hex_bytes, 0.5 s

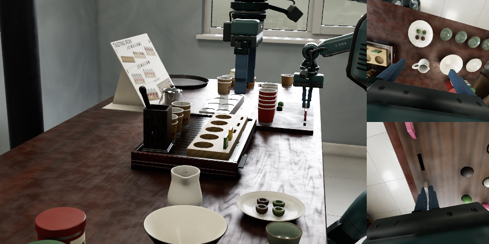R 487 432 1798, 0 100 0, -97 0 26, 6. L 124 175 911, 0 100 0, -26 0 -97, 110. Base. Camera 476, 1 27 96, 100 -2 0

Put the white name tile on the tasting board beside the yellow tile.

8B784A55C800800800FFF800800800800800800000800800800
